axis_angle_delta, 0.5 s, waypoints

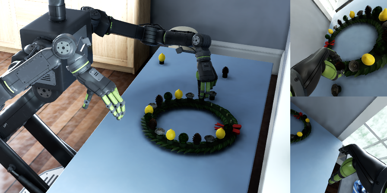R 382 -412 1075, 0 0 -100, 100 0 0, 96, tips 15 -12 123, 21 106 124, 4 106 125, -13 107 122, -28 104 102. L 573 188 847, 0 -1 -100, -49 87 -1, 26, tips 15 -26 124, 23 -67 125, 6 -67 125, -10 -43 55, -22 -42 51. Base. Camera 847 -1455 1775, -26 83 -50, 95 31 2

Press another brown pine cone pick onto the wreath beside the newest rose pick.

right position: -0.2 0.0 0.0; rotation: -0.77 -0.64 0.03 0.1
left position: -0.1 0.0 -1.7; rotation: -0.71 -0.70 0.02 0.1; gripper: 1.1; thumb: 0.2 -2.2 -0.7; index: -0.1 1.1 -0.4; middle: 0.0 1.2 -0.5; ring: 0.0 0.0 0.0; little: 0.0 0.0 0.0
base: 0.0 0.0 0.0
